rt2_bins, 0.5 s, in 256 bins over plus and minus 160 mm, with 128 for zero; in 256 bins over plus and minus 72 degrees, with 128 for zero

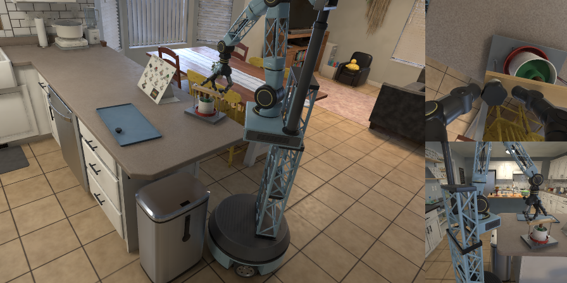R 352 -271 238, 0 -1 -100, 96 -28 1, 46, tips 0 -36 176, 30 125 157, 0 34 178, -30 124 157. Base. Camera 248 1515 923, 6 -85 -52, -99 -13 10

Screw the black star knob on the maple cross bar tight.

0 128 128 128 128 129 207 178 128 128 128 128 128 128 128 128 128 128 128 128 128 128 128
